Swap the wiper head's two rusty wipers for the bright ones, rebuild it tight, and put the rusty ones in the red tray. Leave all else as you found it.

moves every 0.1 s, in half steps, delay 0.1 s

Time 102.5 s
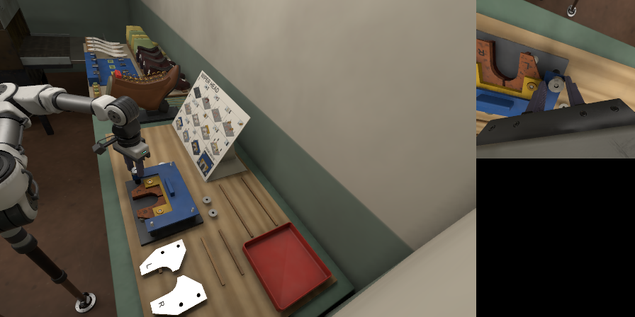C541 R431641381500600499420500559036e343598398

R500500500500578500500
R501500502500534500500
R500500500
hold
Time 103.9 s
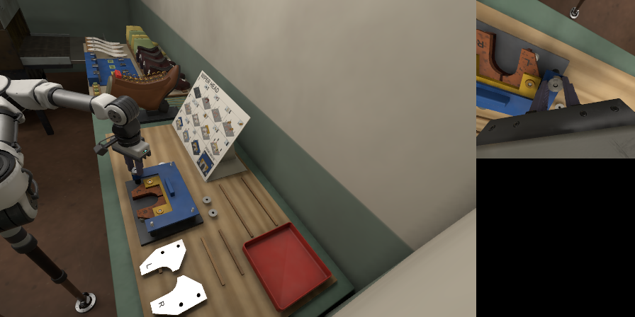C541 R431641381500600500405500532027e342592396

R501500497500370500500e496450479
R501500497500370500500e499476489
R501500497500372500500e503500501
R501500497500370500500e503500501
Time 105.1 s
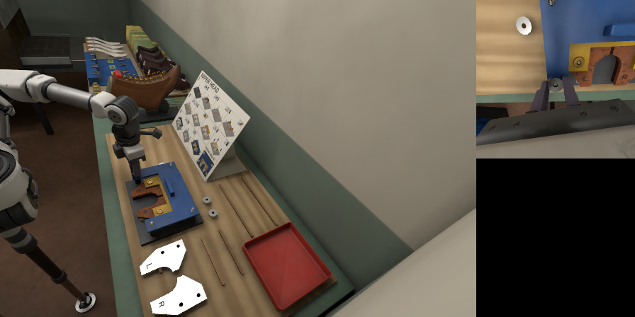C541 R431641381500600500572500430027e341582392

R503500501500372500500e500496500
R503500501500372500500e502506504
R501500502500372500500e500500500
R500500500500380500510e499506503
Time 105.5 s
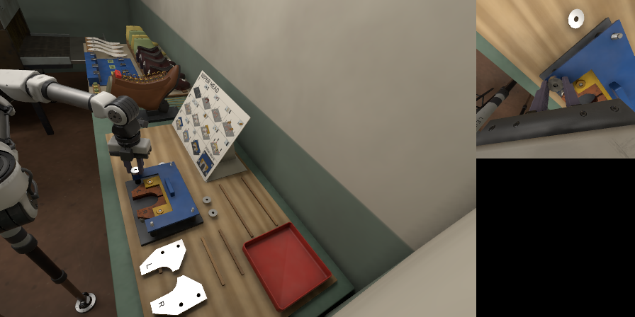C541 R431641381500600500599500513027e341582392

R500500500500420500509e501512506
R500500500500472500500
R500500500500538500500
R500500500500590500500
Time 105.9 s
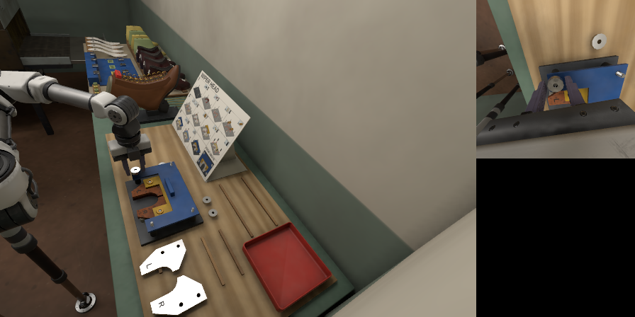C541 R431641381500600500584500554036e341584393

R502500499500616500500e507558523
R500500500500622500500
R500500500500622500500
R500500500500622500500e505518506
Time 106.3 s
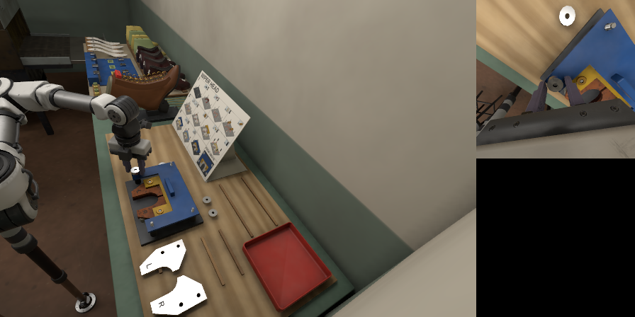C541 R431641381500600500597500476036e342594397

R500502500500622500500e501506502
R500500500500622500500e499494498
R500500500500622500500e504508503
R500500500500620500500e500498500
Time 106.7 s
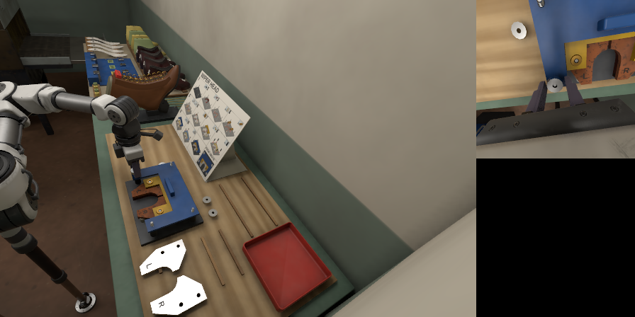C541 R431641381500600500546500411036e343597398

R500500500500620500500e501506502
R500500500500622500500e499494498
R500500500500622500500e501506502
R500500500500622500500e499494498
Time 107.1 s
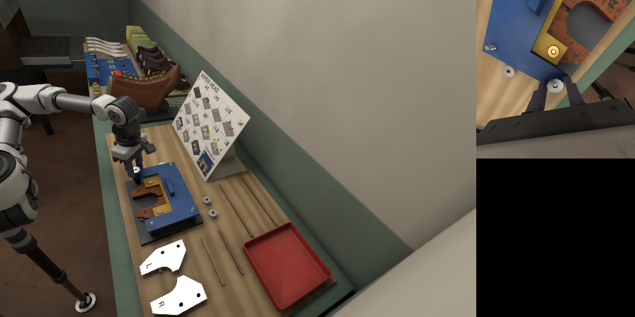C541 R431641381500600500463500407036e343597398

R500500500500622500500e501506502
R500500500500622500500e497498499
R500500500500622500500e499496498
R500500500500622500500e499494498
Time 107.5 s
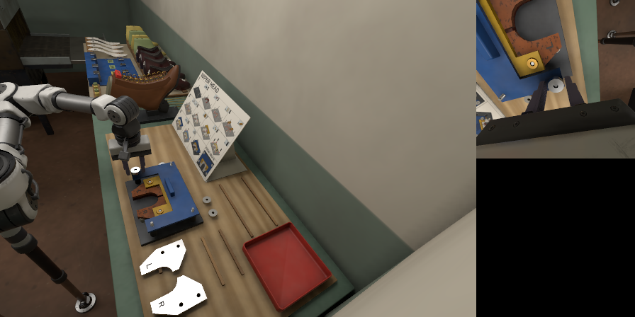C541 R431641381500600500405500467036e343598398

R500500500500622500500e502498499
R500500500500620500500e500500500
R500500500500620500500e500502500
R500500500500614500464e500500500
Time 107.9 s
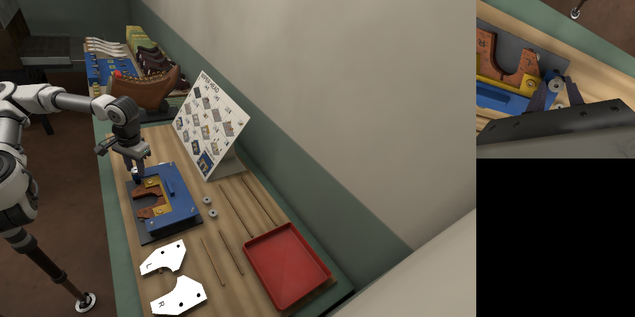C541 R431641381500600500409500540036e343597398

R500500500500576500500
R500500500500534500500
hold
hold
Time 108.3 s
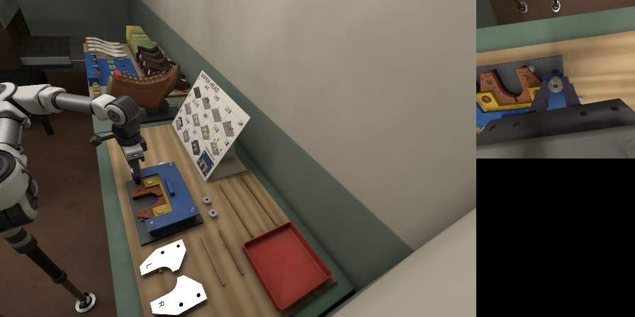C541 R431641381500600500444500583027e343598398

R502500499500500500500
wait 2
R502500499500450500500e495470491
R502500499500400500500
R502500499500374500500
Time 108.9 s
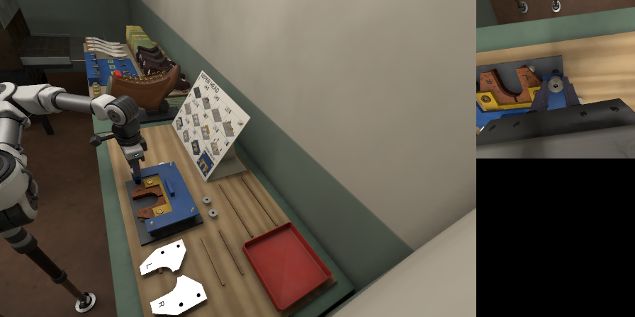C541 R431641381500600500443500582027e343596397

R502500499500374500500
R500500500500374500500e495436473
R500500500500374500500e496462484
R500500500500374500500e500480491
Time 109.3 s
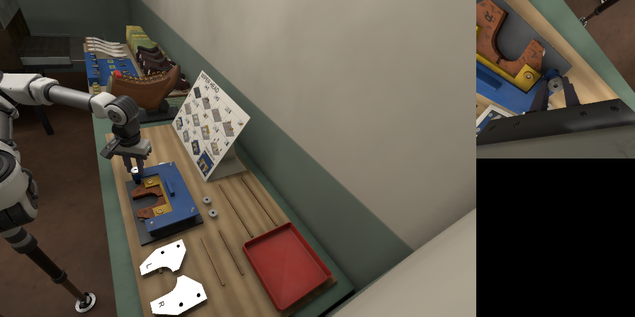C541 R431641381500600500400500499027e341584393

R500500500500374500500e502498499
R502500499500372500500e502506504
R500500500500372500500e500500500
R500500500500374500500e498502501
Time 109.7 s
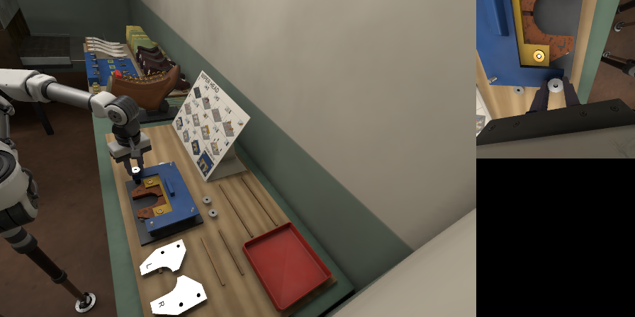C541 R431641381500600500429500429027e341582392

R500500500500374500500e499496498
R500500500500374500500e500500500
R500500500500374500500e500508504
R500500500500374500500e500500500
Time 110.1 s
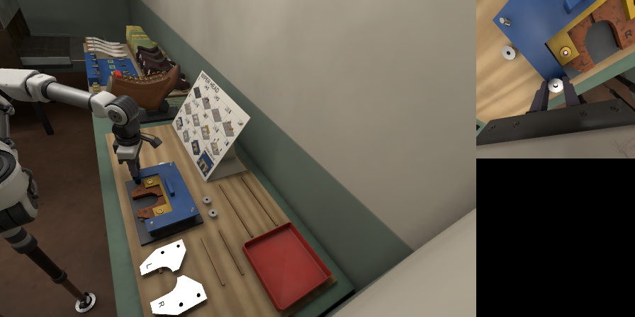C541 R431641381500600500522500402027e341582392

R500500500500374500500e500500500
R500500500500372500500e499498498
R500500500500374500500e499496498
R502500499500374500500e498500501
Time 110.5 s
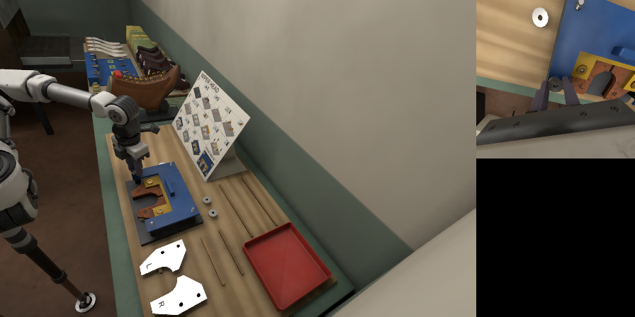C541 R431641381500600500589500455027e341582392

R502500499500374500500e501502502
R502500499500374500500e501502502
R500500500500380500510
R500500500500420500509e499478489
